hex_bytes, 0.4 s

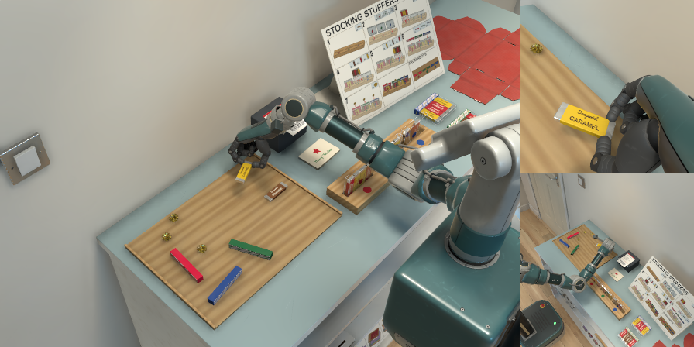R -51 1083 1049, -13 95 -30, -94 -1 35, 9, tips 18 29 106, 18 64 108, 7 44 67, -10 40 60, -21 40 54. Base. Camera 1149, -1 73 69, 100 2 0

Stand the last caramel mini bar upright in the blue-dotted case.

66B46C5328C06E73F5FFF80482D7F37FC7DB7E980080E7DC8018077F17FD8087F3800800800
